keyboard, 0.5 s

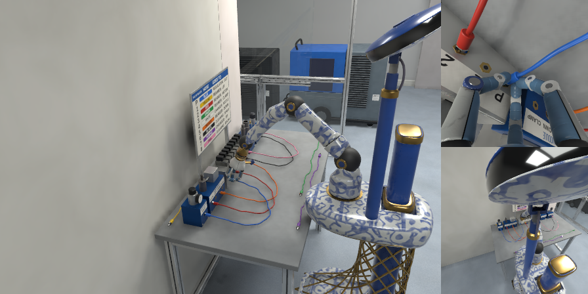R -9 1050 1685, -33 93 13, -14 9 -99, 7, tips 0 -15 145, 3 9 143, -6 7 143. Base. Camera 1928, -3 45 89, 100 7 0

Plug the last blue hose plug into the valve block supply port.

> a1 z6 thumb 0 -27 14 index 22 17 18 middle -24 17 19
